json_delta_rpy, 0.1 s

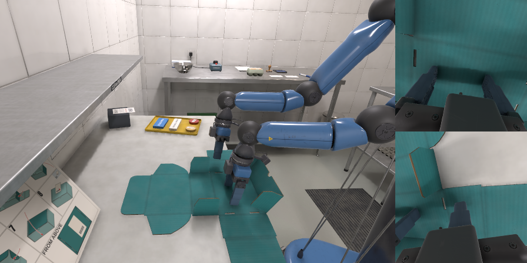R 636 -182 896, 14 23 -96, 1 -97 -23, 0. L 617 3 867, 15 0 -99, -2 -100 0, 85. Base. Camera 809 613 1387, -10 -90 -43, -99 10 3

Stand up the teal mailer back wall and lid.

{"right": {"position": {"x": 16.6, "y": -0.2, "z": 1.1}, "rotation": {"roll": -1.9, "pitch": -3.8, "yaw": -0.8}, "grip": 0.02}}
